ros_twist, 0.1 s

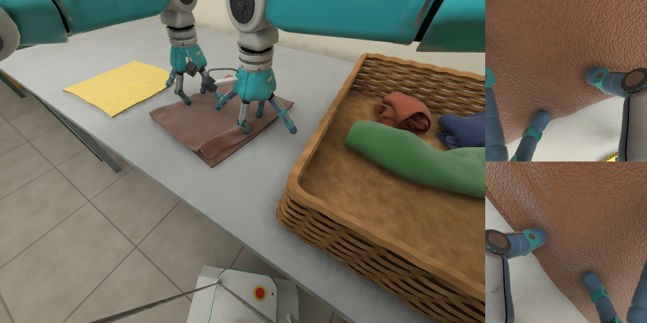R 478 37 18, 1 -1 -100, 95 -32 1, 51, tips 0 -32 123, 96 0 109, 0 32 123, -96 0 109. L 568 207 18, -1 1 -100, -95 32 1, 51, tips 0 32 122, 92 0 112, 0 -32 122, -93 0 111. Base. Head 9 52. Camera 151 11 280, 61 9 -78, 15 -99 0

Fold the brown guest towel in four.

right_twist: {linear: {x: 0.000, y: 0.000, z: 0.000}, angular: {x: 0.00, y: 0.00, z: 0.00}}
right_gripper: {position: 0.024}
right_thumb: {thumb_x: 0.000, thumb_y: 0.034, thumb_z: -0.014}
right_index: {index_x: 0.000, index_y: 0.000, index_z: 0.000}
right_middle: {middle_x: 0.000, middle_y: -0.039, middle_z: -0.019}
right_ring: {ring_x: 0.000, ring_y: 0.000, ring_z: 0.000}
left_twist: {linear: {x: 0.000, y: 0.000, z: 0.000}, angular: {x: 0.00, y: 0.00, z: 0.00}}
left_gripper: {position: 0.022}
left_thumb: {thumb_x: 0.000, thumb_y: -0.044, thumb_z: -0.013}
left_index: {index_x: -0.028, index_y: 0.000, index_z: 0.019}
left_middle: {middle_x: 0.000, middle_y: 0.052, middle_z: -0.020}
left_ring: {ring_x: 0.025, ring_y: 0.000, ring_z: 0.018}
cmd_vel: {linear: {x: 0.000, y: 0.000}, angular: {z: 0.00}}
head: {pan: 0.00, tilt: 0.00}
